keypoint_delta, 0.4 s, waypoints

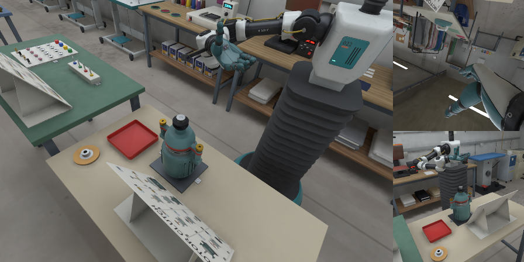R 108 210 520, 0 -73 -68, 54 57 -61, 96, tips 15 -12 123, 21 106 124, 4 106 125, -13 107 122, -28 104 102. Base. Camera 770, 6 71 70, 100 -8 0

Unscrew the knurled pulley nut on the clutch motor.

R458482484367569537366509498t500500500r500500500l500500500 B500500500
